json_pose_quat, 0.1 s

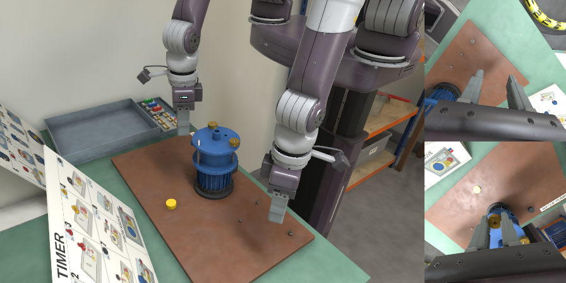R 467 -29 227, 1 -1 -100, -43 -90 0, 24. L 414 270 179, 0 0 -100, 81 58 0, 46. Base. Camera 784 547 639, -48 -67 -57, -83 56 3
{"right": {"position": [0.467, -0.029, 0.227], "rotation": [0.002, 0.975, -0.223, 0.004], "gripper": 0.024}, "left": {"position": [0.414, 0.270, 0.179], "rotation": [0.002, 0.458, 0.889, 0.002], "gripper": 0.046}, "base": [0.000, 0.000, 0.000]}

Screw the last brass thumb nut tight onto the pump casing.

{"right": {"position": [0.449, -0.004, 0.241], "rotation": [0.001, 1.000, 0.006, 0.000], "gripper": 0.000}}
